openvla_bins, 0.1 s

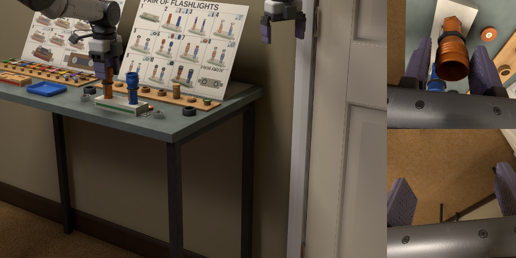R 254 -263 1800, 4 93 37, 94 -17 31, 94. L -251 -164 1845, 1 93 36, 48 -32 81, 45. Base. Camera 609, -1 -93 -36

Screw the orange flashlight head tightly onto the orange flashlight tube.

128 128 128 128 128 128 255 127 128 128 128 127 128 14 128 128 128
